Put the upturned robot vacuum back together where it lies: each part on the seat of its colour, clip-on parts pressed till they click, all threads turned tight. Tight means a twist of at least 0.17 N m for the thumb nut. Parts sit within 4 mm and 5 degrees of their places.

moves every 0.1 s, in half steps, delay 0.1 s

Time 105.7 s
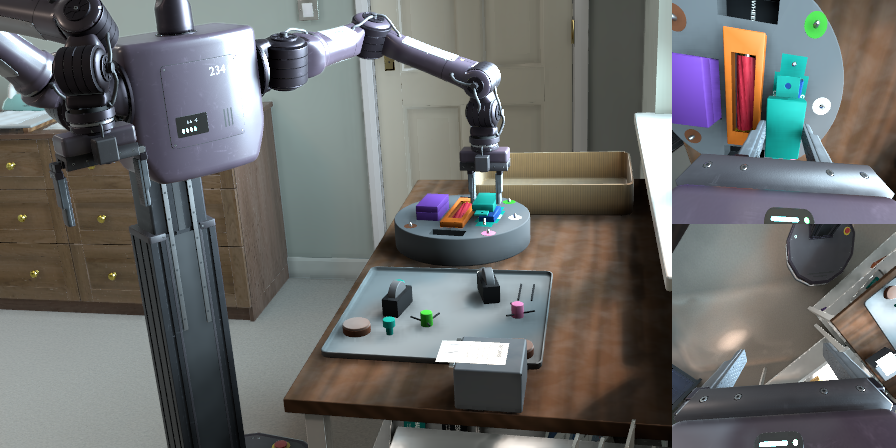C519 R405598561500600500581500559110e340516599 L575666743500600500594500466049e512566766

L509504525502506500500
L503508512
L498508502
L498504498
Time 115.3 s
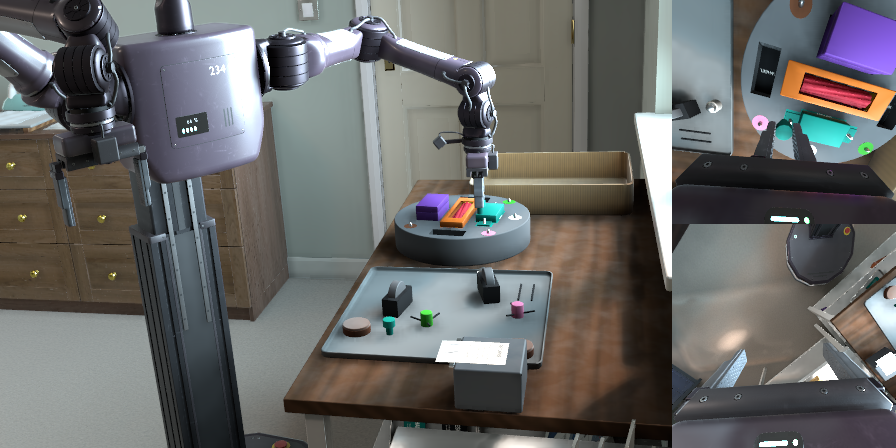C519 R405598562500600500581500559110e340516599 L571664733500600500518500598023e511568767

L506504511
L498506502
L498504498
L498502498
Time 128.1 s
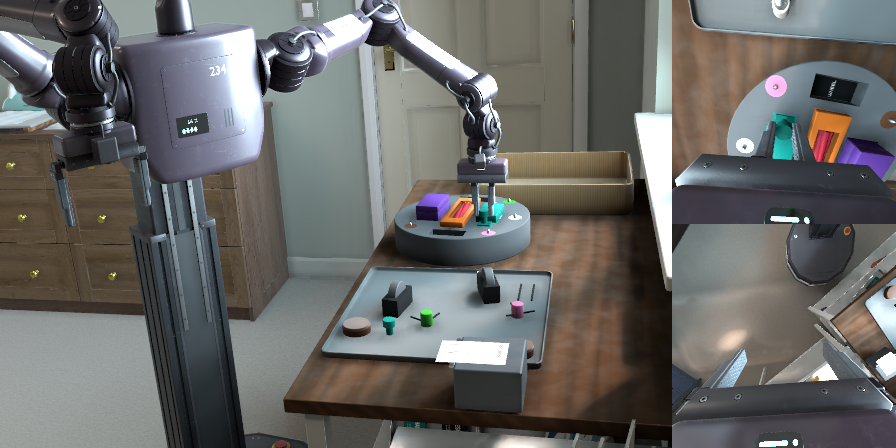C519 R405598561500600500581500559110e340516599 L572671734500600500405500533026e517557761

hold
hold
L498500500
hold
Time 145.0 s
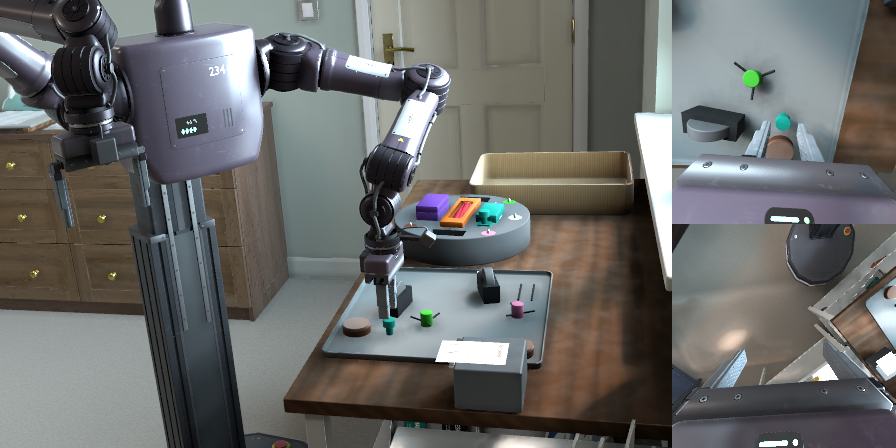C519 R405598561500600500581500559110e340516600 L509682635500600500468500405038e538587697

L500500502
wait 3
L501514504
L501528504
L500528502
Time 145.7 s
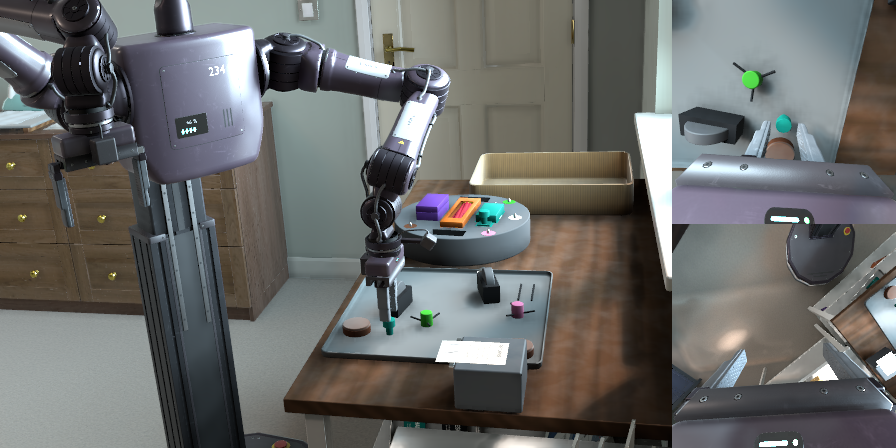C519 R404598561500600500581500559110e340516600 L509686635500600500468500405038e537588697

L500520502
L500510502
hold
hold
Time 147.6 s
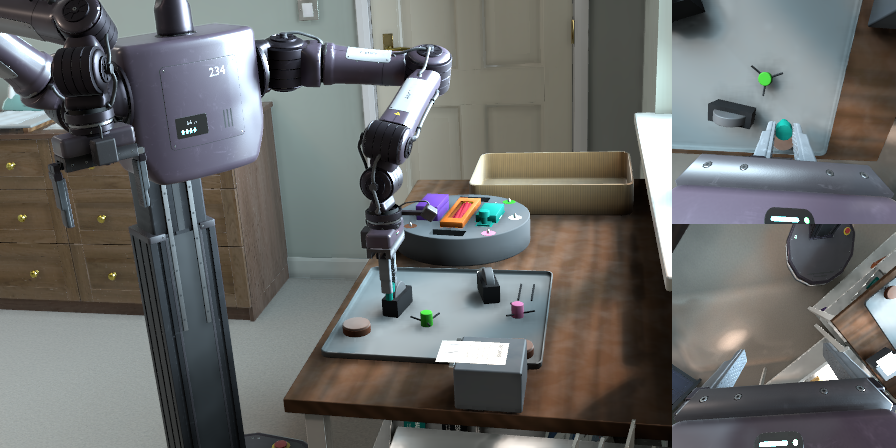C519 R404598561500600500581500559110e340516600 L512666639500600499474499404023e541571705

L544456580502466502500e498476595
L549482586500464502500e489496603
L552496587500462500500e481504600
L551498585500462498500e474504596
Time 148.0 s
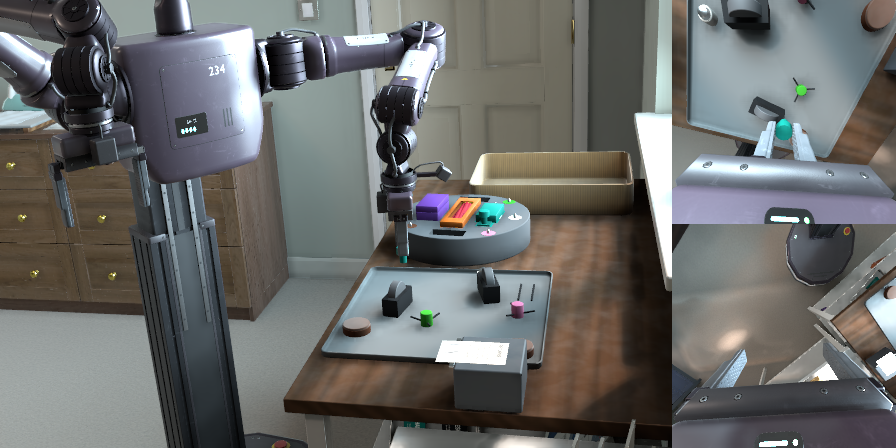C519 R405598561500600500581500559110e340516600 L522658657499600500500500400023e538568728

L549498586500464500500
L547500586502464500500
L547500586502462500500
L549498586500462500500
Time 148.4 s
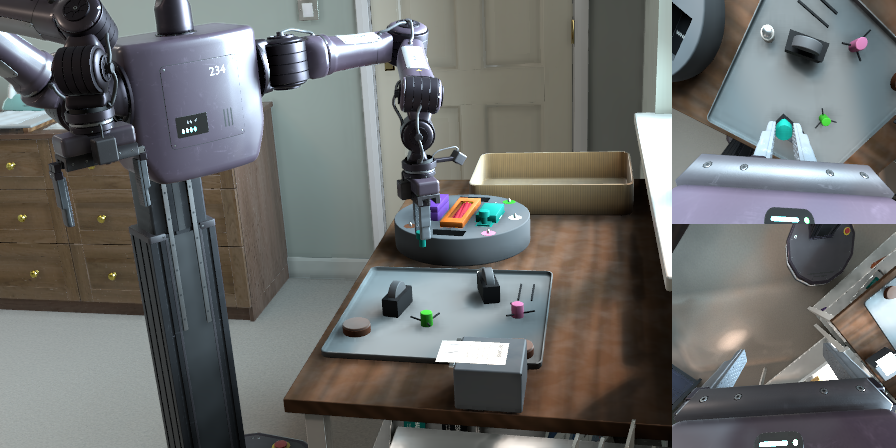C519 R405598561500600500581500559110e340516599 L532658674500600500525500403023e531569744

L549498586500464500500
L549500586502464500500
L549500586502462498500
Re505500497 L549500586500462498500e461482537
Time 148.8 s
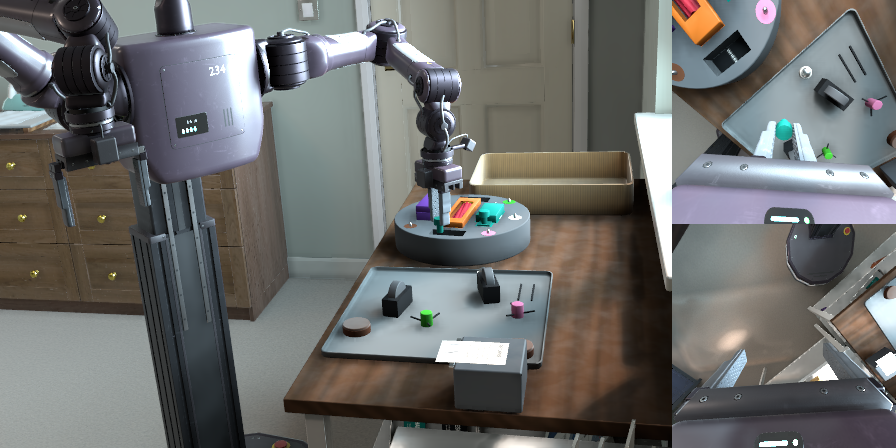C519 R405598561500600500581500559110e340516599 L543658693499600500552500415023e520569759

L547498586500464500500e467468528
L547498586500464500500
L549498584500462498500
L549498584502462498500
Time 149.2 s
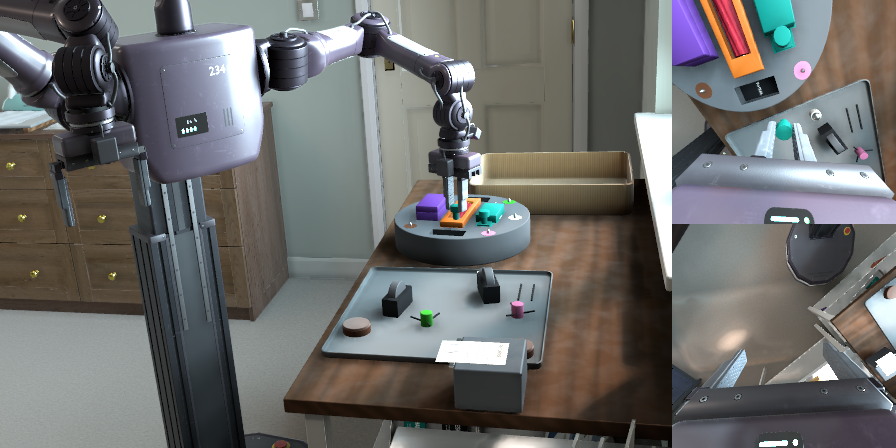C519 R405598561500600500581500559110e340516599 L554658712499600500574500433023e511565767

L549498586502464500500e493476504
L547498586500464500500e498474498
L547498584500462500500e498490500
L549500584500462498500e503500497
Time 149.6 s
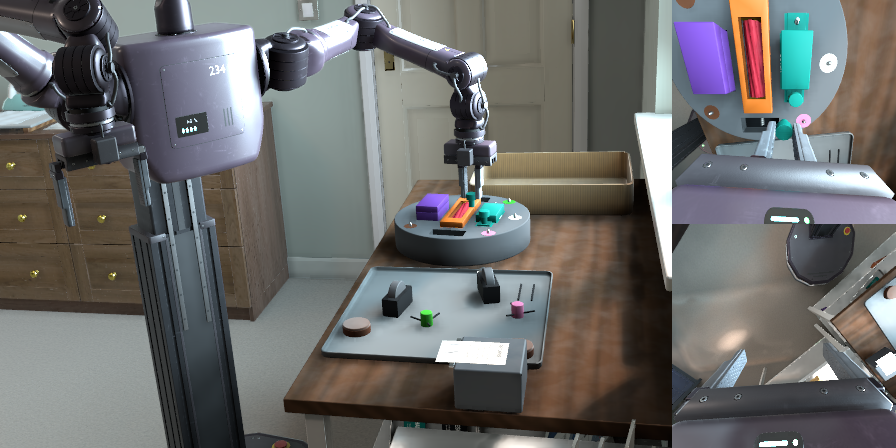C519 R405598561500600500581500559110e340516599 L566658731500600500590500457023e509560768

L549504584500464498500e509504494
L547508584502464500500e518510488
L543512577502466500500
L537518568500470500500
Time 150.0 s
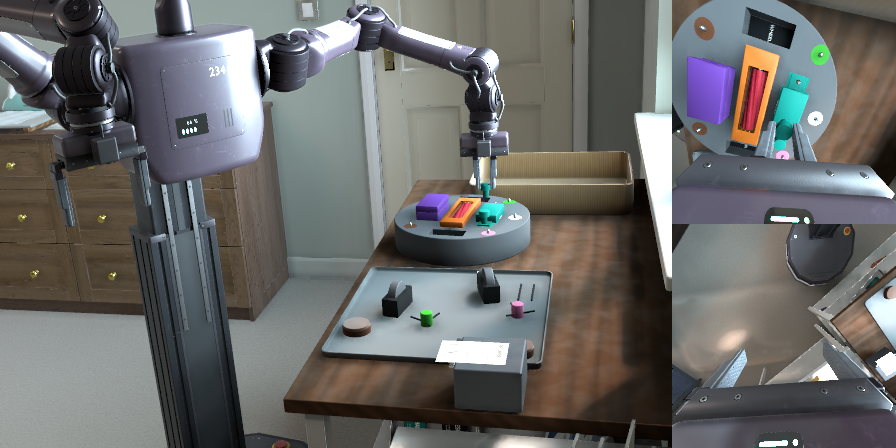C519 R405598562500600500581500559110e340516599 L577659750500600500599500485023e511561767

L525518550500478500500
L515516530502488498500
L505514513502494498500
L499510504
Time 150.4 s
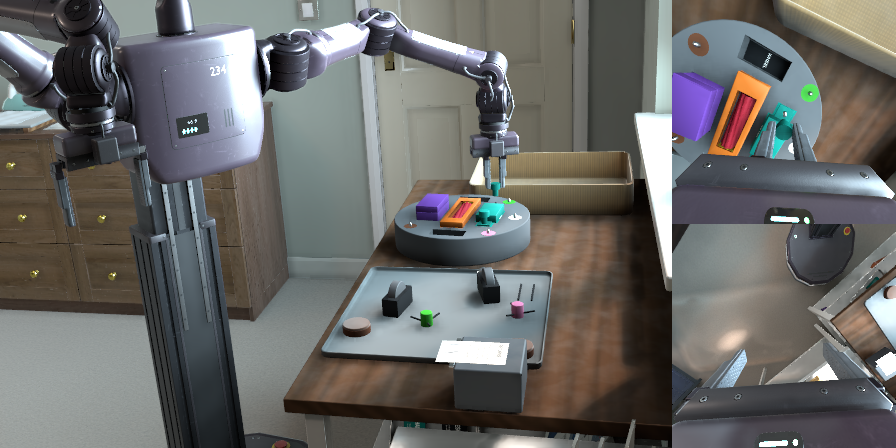C519 R405598561500600500581500559110e340516599 L584664762500600500600500502023e515563763

L498506500
hold
hold
hold
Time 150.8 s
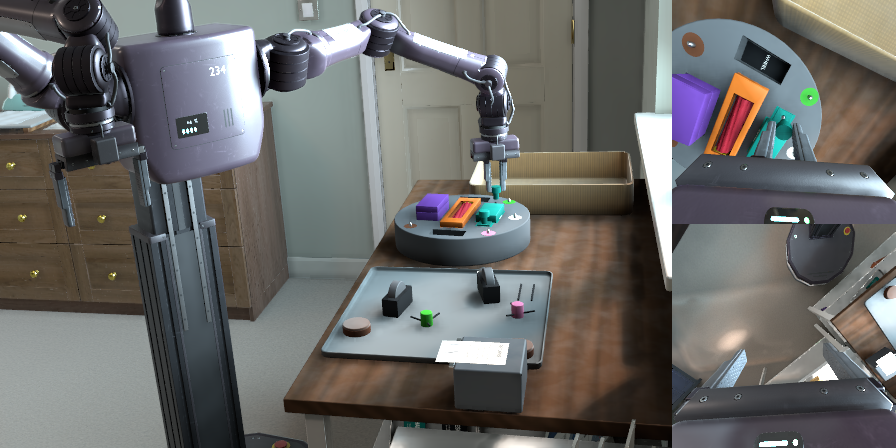C519 R405598561500600500581500559110e340516599 L584666762500600500600500503023e516564763

hold
hold
L494496499
hold
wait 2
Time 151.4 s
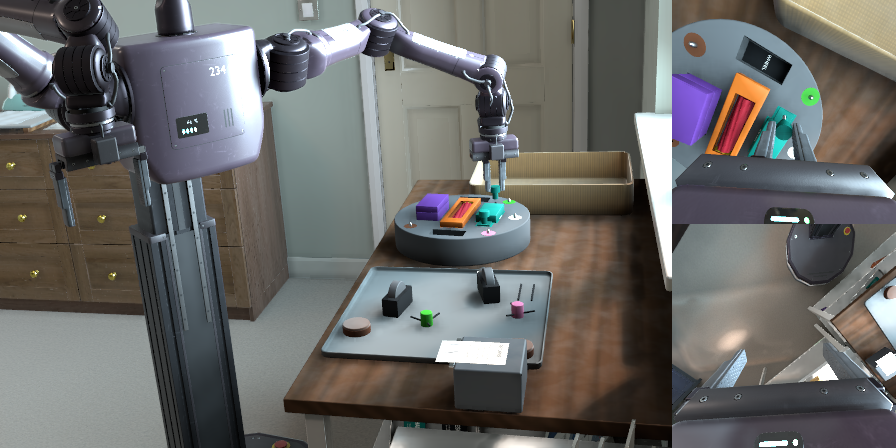C519 R405598561500600500581500559110e340516599 L583666762500600500600500503023e516564763

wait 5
L498504500
L498510500
L498512500
L497512503
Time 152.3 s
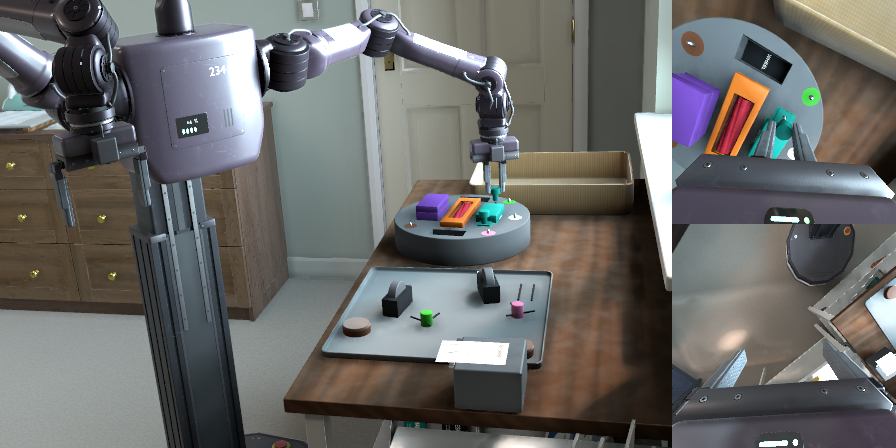C519 R405598561500600500581500559110e340516599 L583667762500600500600500503023e516564763

L496514501
L498516500
hold
hold
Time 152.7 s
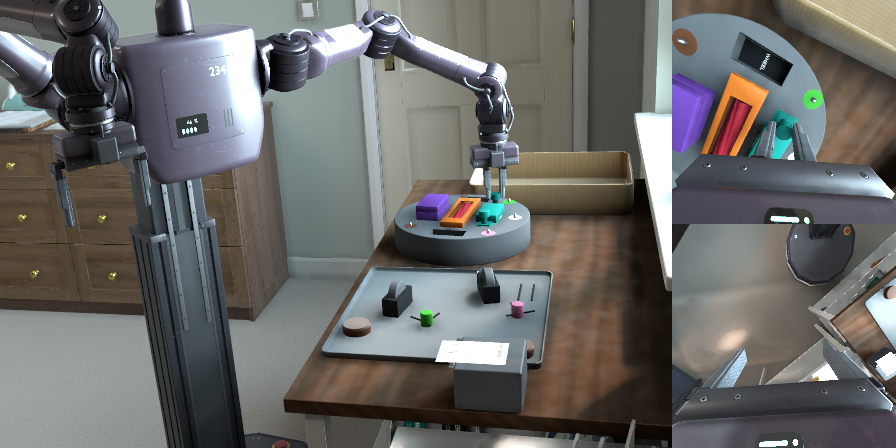C519 R405598561500600500581500559110e340516599 L583670762500600500600500503023e517565762

hold
L498502498500546500500
L498502498500590500500
L496502499500604500500
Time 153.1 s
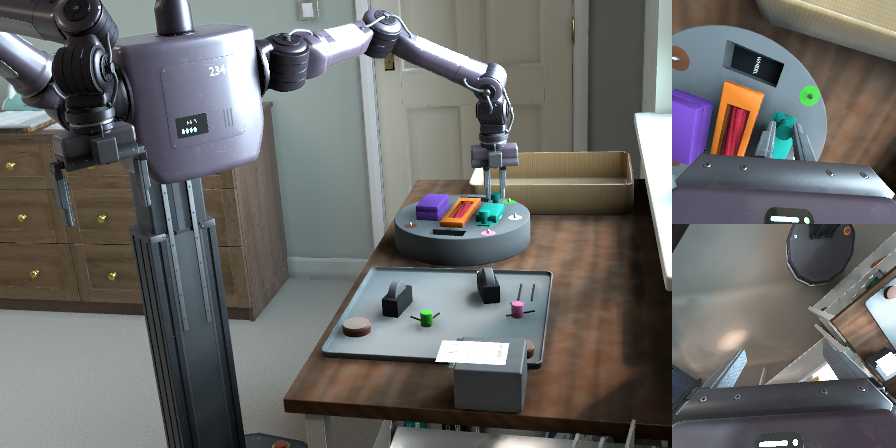C519 R405598561500600500581500559110e340516599 L583670762500600500598500480023e518564761

L496502499500606500500
L496502499500608500500e503498497
L496502499500608500500
L496502499500606500500
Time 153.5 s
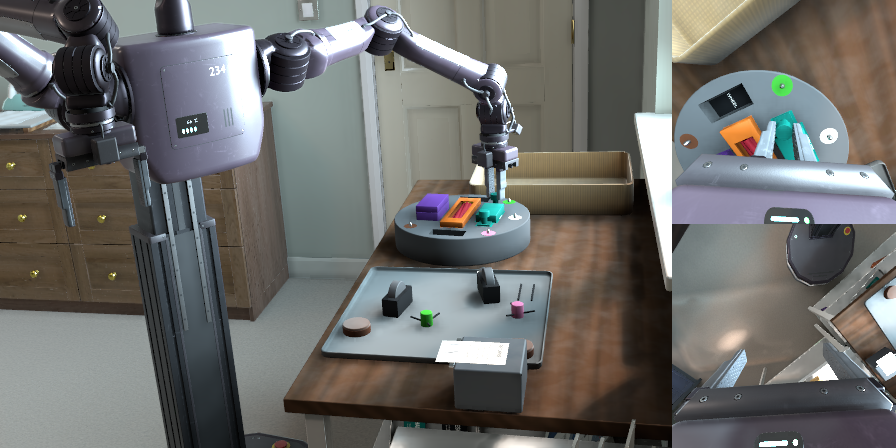C519 R405598561500600500581500559110e340516599 L584670762500600500553500415023e518562760

L494502501500606500500
L494502501500608500500
L494502501500608500500
L494502501500606500500
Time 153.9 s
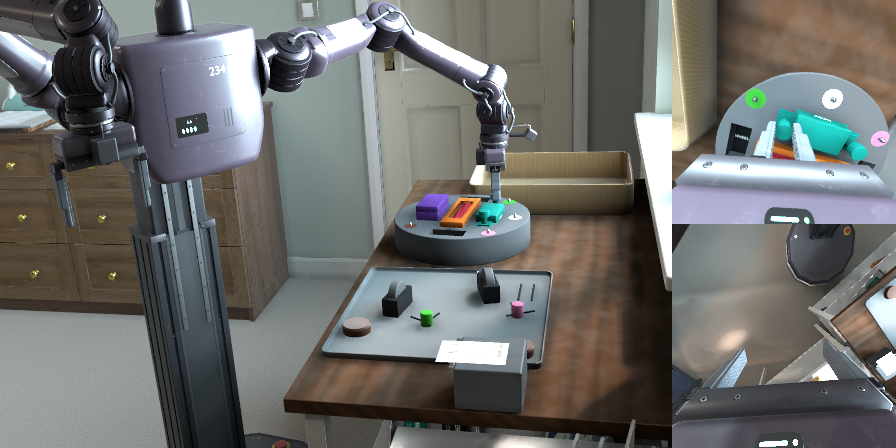C519 R405598561500600500581500559110e340516599 L584670762500600500475500403023e519560759

L494502501500606500500e502496498
L495502503500608500500
L495502503500606500500
L495502503500606500500
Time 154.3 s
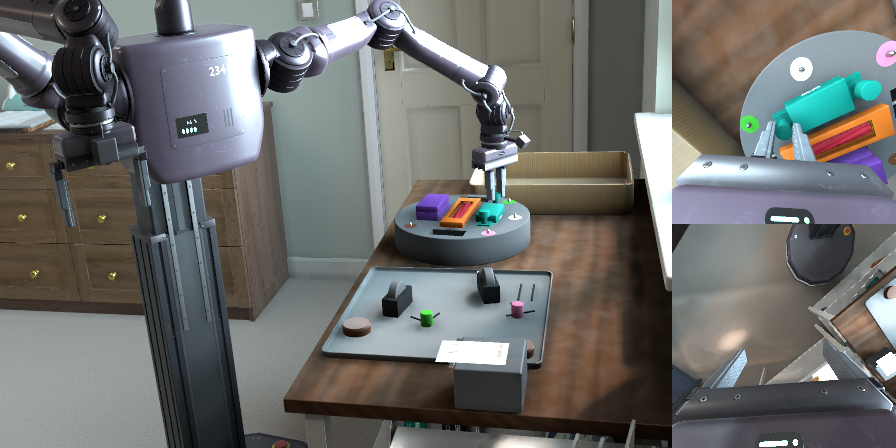C519 R405598561500600500581500559110e340516599 L584670762500600500412500452023e520559758

L497502503500600500510
L497502503500562500508
L497502503500522500500
hold
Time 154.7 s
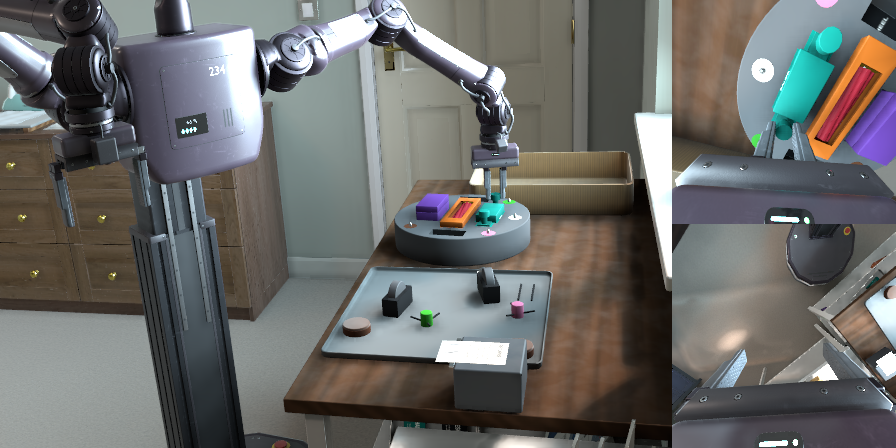C519 R405598561500600500581500559110e340516599 L583671762500600500400500507027e521557757

L498498502500494498500
L498496500500456498500
L498496498500418500500e497516507
L498498498500402500500
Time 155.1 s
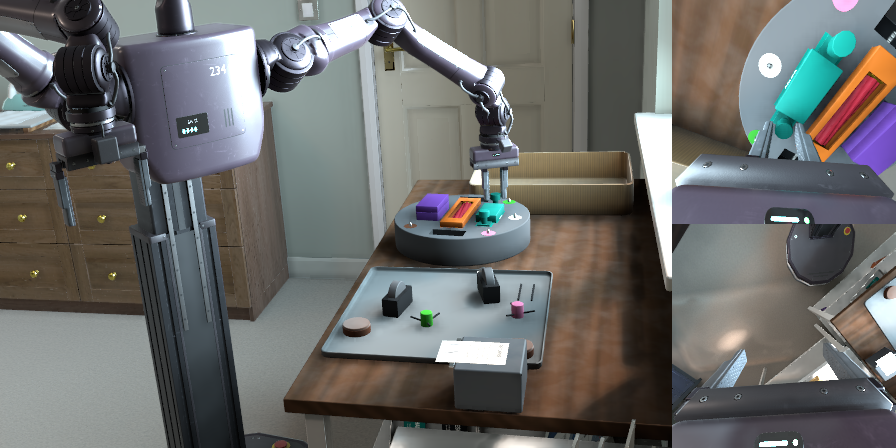C519 R405598561500600500581500559110e340516599 L583671762500600500401500484031e521557757

L498498500500400500500
L497498503500398500500
L498498500500398500500
L498498500500400500500
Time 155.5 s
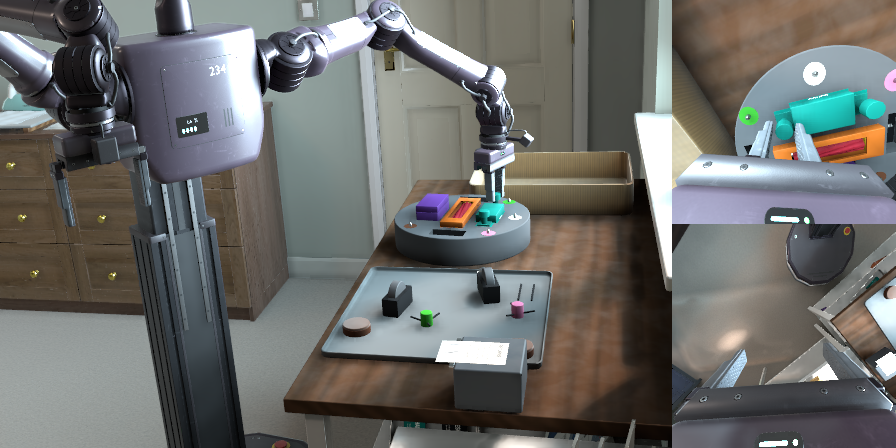C519 R405598561500600500581500559110e340516599 L583671762500600500441500419031e520559759

L498498498500400500500
L496498501500398500500e495514507
L498498500500398500500
L498496500500400500500
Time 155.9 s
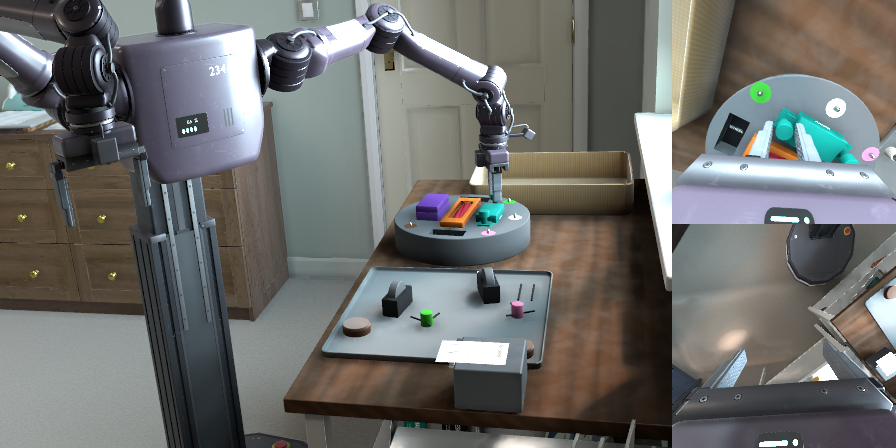C519 R405598561500600500581500559110e340516599 L583671762500600499515499401031e519561760

L496498501502400500500
L496498501500398500500
L498498500500398500500
L498498500500400500500
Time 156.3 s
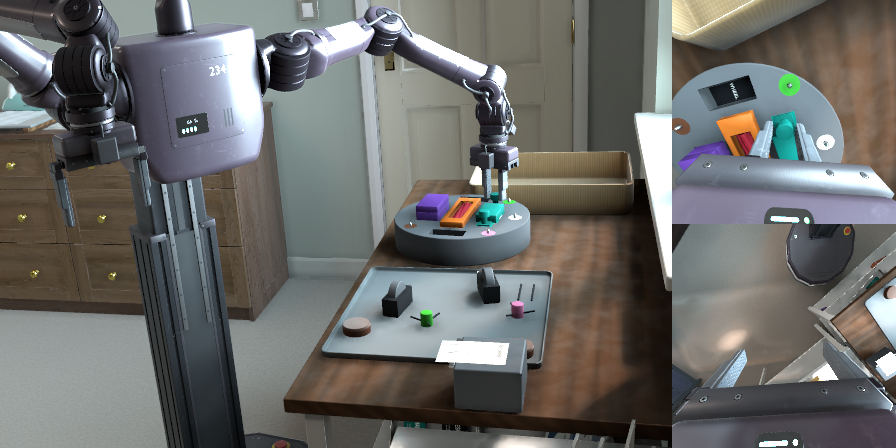C519 R405598561500600500581500559110e340516599 L583671762500600500586500448031e518563761

L498498500500400500500e497516507
L498498500500398500500
L498498500500398500500
L496498501500400500500
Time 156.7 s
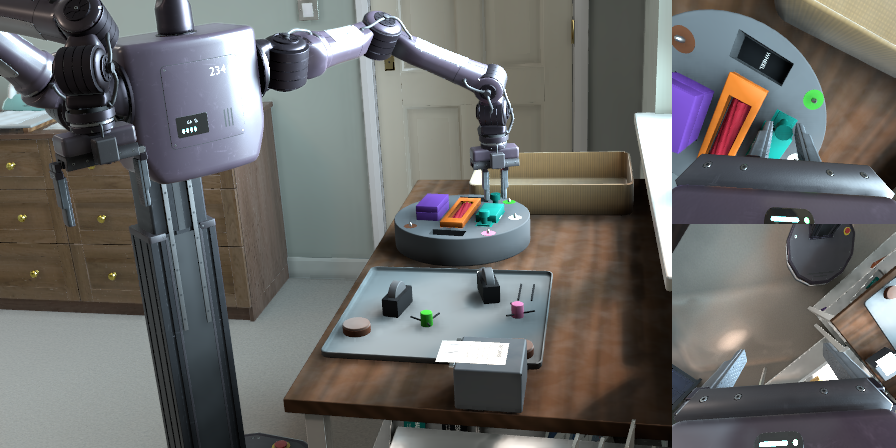C519 R405598561500600500581500559110e340516599 L583671762500600500599500514031e517565762

L496498501500400500500
L498496500500400500500
L498498500500398500500
L498498500500398500500e500518502
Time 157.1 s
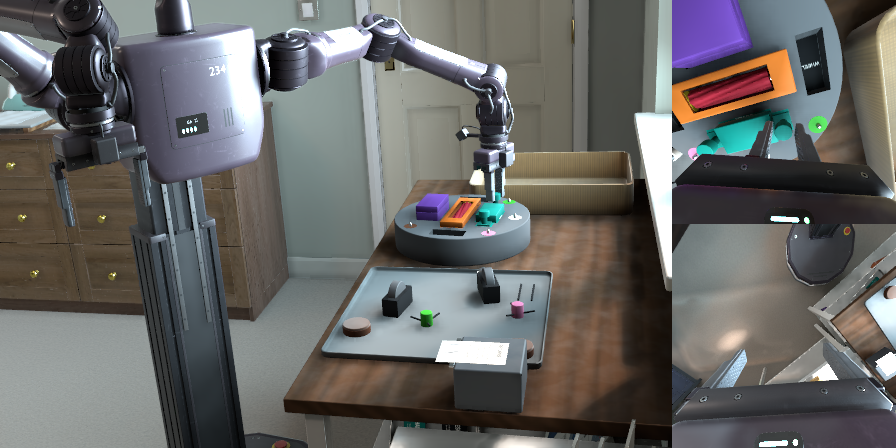C519 R405598561500600500581500559110e340516599 L583671762500600500561500579031e517567762

L498498500500400500500
L498498498500400500500
L496498501500398500500
L496498501500398500500
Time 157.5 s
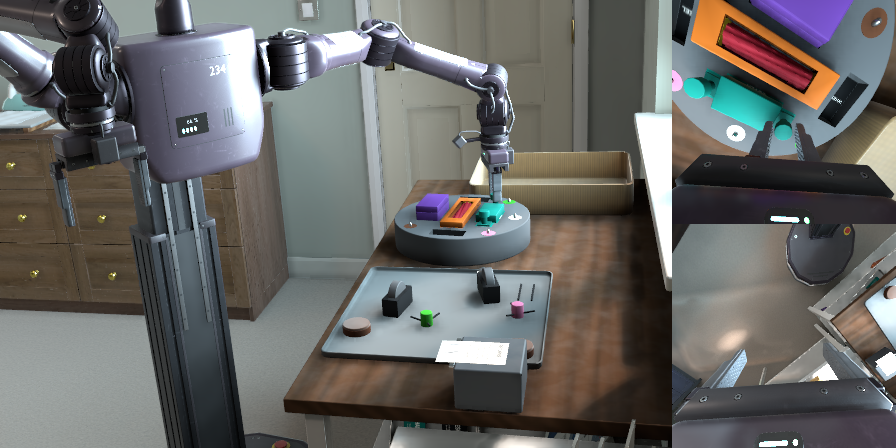C519 R405598561500600500581500559110e340516599 L583671762500600500478500597031e516570763

L496498501500406500500
L498498500500442500500
hold
hold
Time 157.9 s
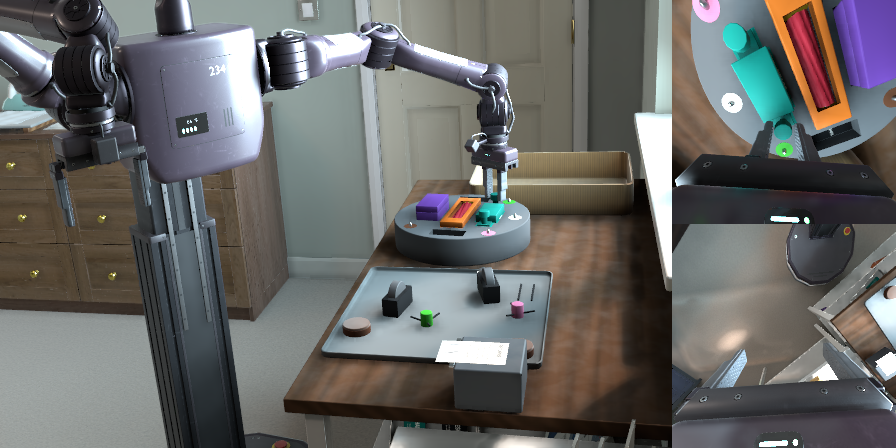C519 R405598561500600500581500559110e340516599 L583671762499600500437499578031e516571763

L496496499500500498469
hold
L498498500
hold
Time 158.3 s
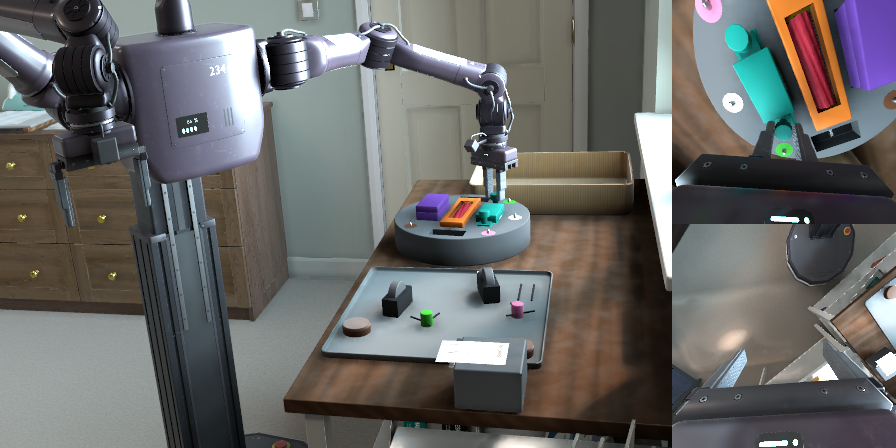C519 R405598561500600500581500559110e340516599 L583671762500600500437500578024e515571763

hold
hold
L498498502500544500500
L498498502500588500500e505498497
L498498502500600500500
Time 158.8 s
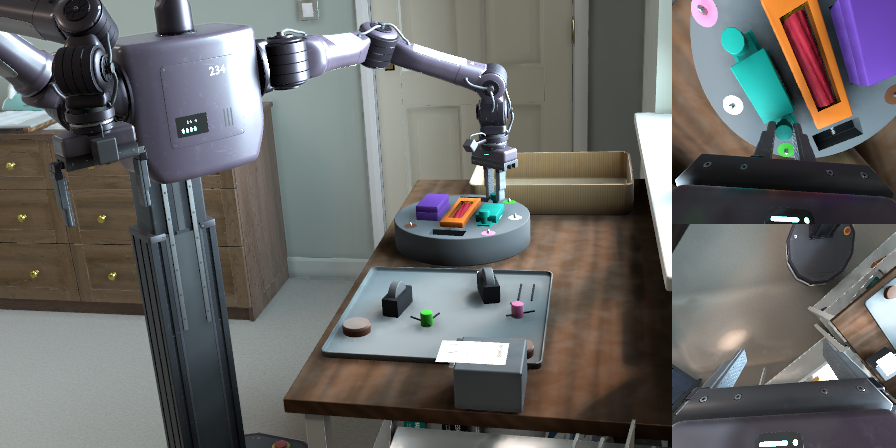C519 R405598561500600500581500559110e340516599 L583671762500600500457500590023e516571763

L498498502500602500500
L498498502500602500500
L498498500502602500500
L498498500502602500500
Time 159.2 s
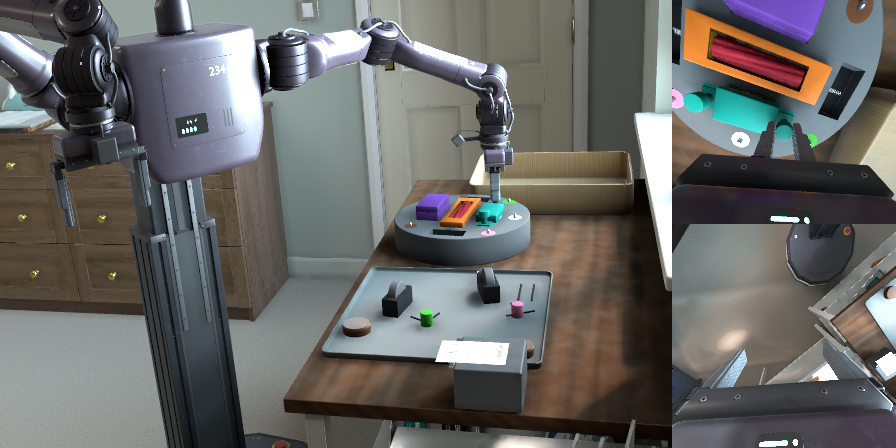C519 R405598561500600500581500559110e340516599 L583671762500600500523500597023e516569763

L498498500500602500500
L498498500500602500500
L498498500502602500500e505494497
L498498500500600500500
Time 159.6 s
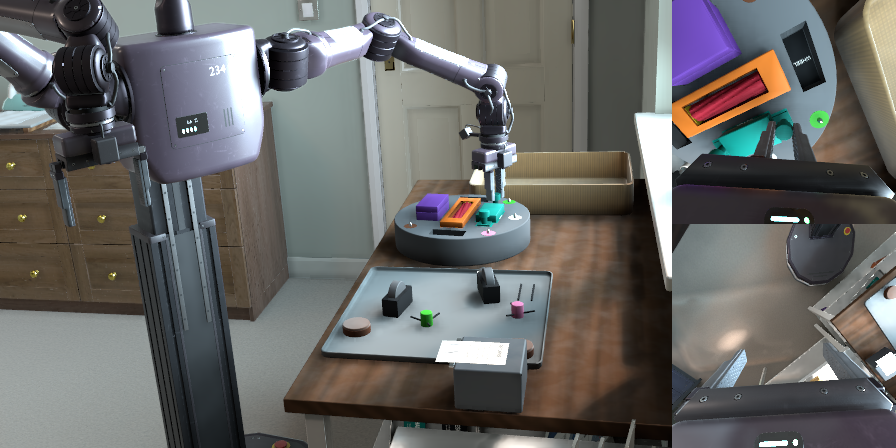C519 R405598561500600500581500559110e340516599 L583671762500600500585500553023e517566762

L496498501500600500500
L496498501500602500500
L496498501500602500500
L496498501500600500500e503496497
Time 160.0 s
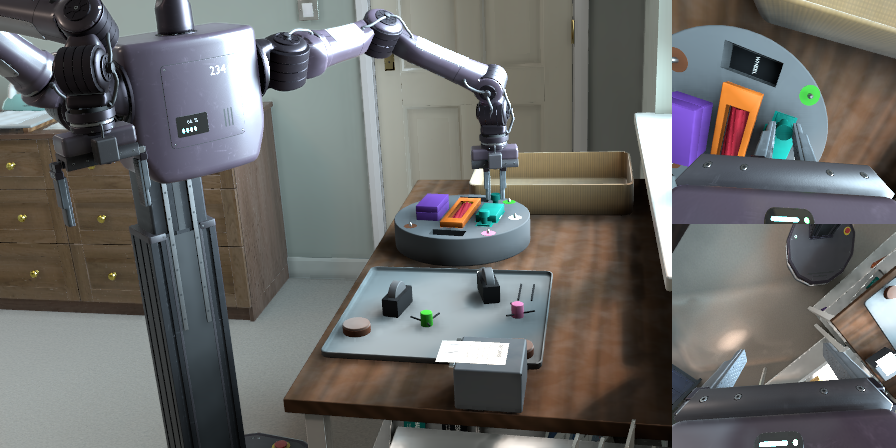C519 R405598561500600500581500559110e340516599 L583671762500600500597500478023e518564761

L496498501500600500500
L496498501500602500500
L496498501500602500500
L496498501500602500500
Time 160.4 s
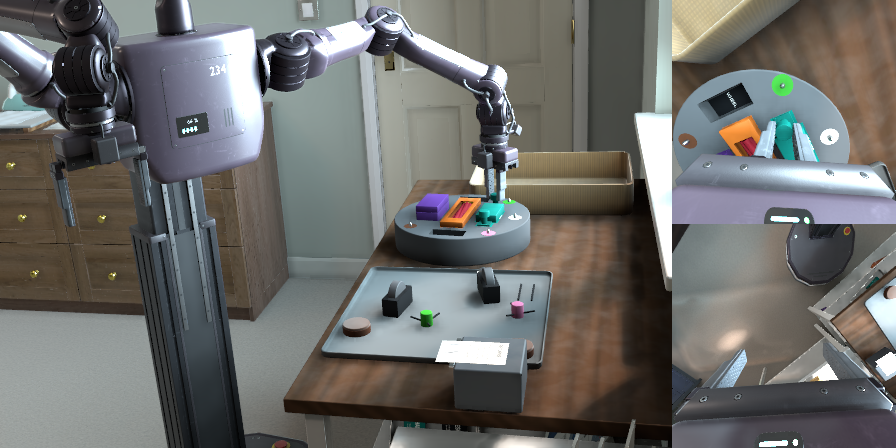C519 R405598561500600500581500559110e340516599 L583671762500600500554500416023e519562760

L496498501500602500500
L496498501500600500500e500498500
L496498501500600500500
L496498501500602500500
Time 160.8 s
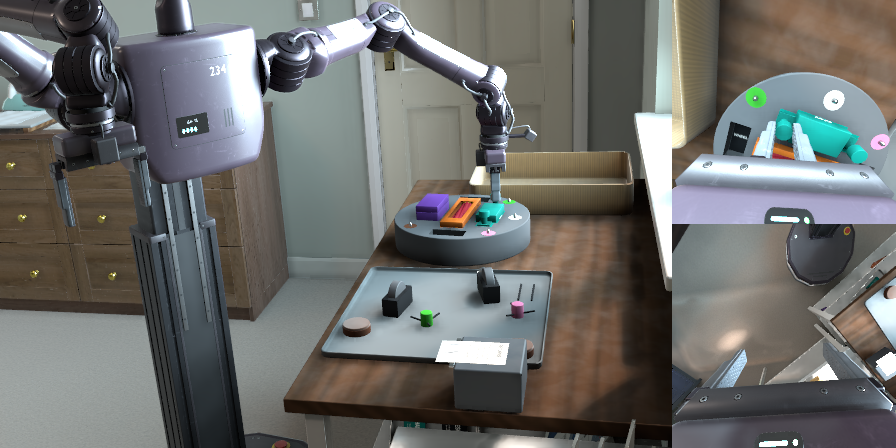C519 R405598561500600500581500559110e340516599 L583671762500600500479500402023e519560759

L496498501500602500500
L497498503500600500500
L497498503500600500500
L497496503500602500500
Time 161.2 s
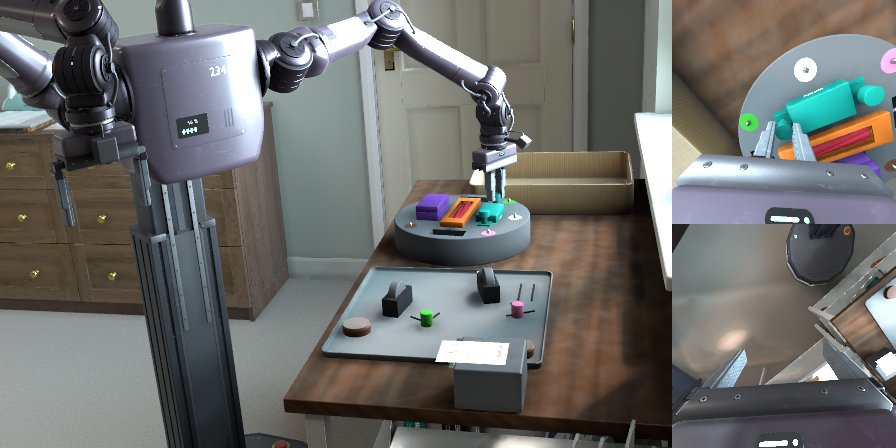C519 R405598561500600500581500559110e340516599 L583671762500600500411500454023e520558758

L497496503500594500510e505498495
L497496503500558500508
hold
hold
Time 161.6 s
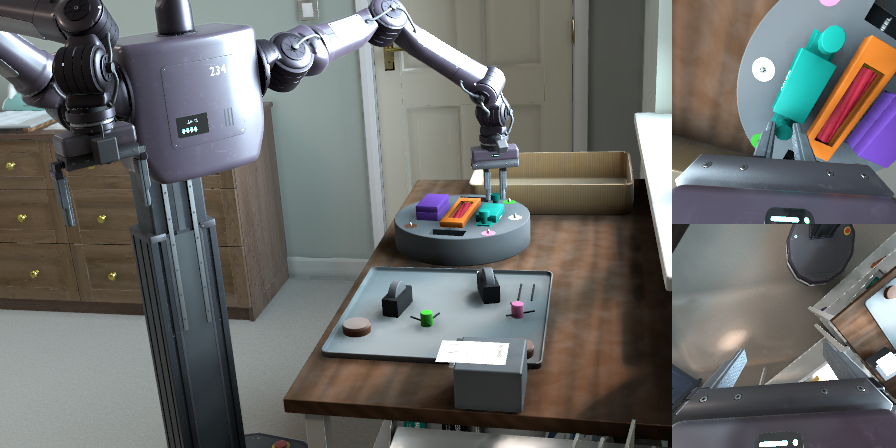C519 R405598561500600500581500559110e340516599 L583671762500600500400500507024e521557757

hold
hold
hold
hold
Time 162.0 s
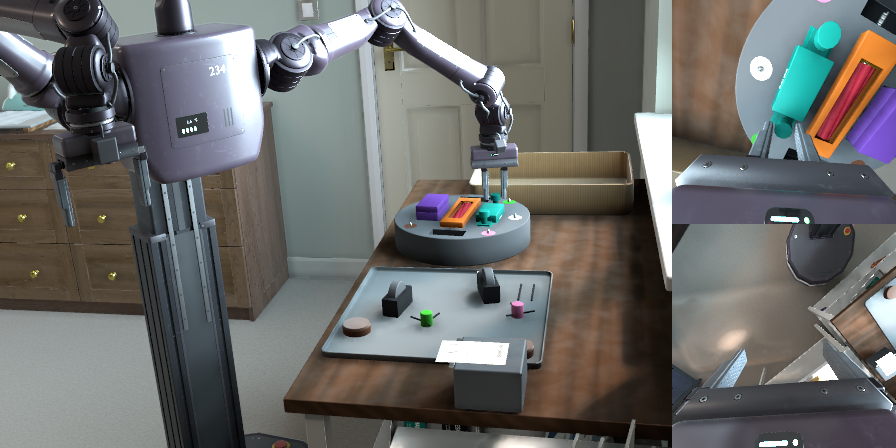C519 R405598561500600500581500559110e340516599 L583671762500600500400500507031e521557757

hold
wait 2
L498498500500458500500
L498498500500414500500
L498498498500400500500
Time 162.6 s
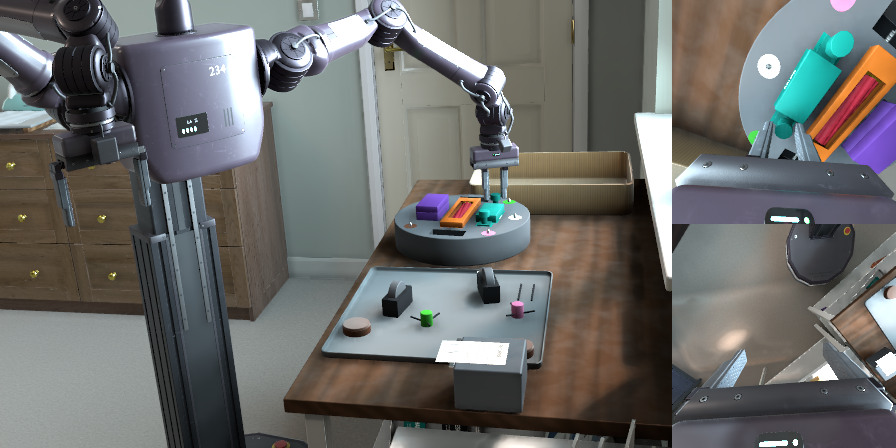C519 R405598561500600500581500559110e340516599 L583671762500600500403500475031e520558758

L496498501500398500500
L498498500500398500500
L498498502500400500500e494514510
L498498500500400500500
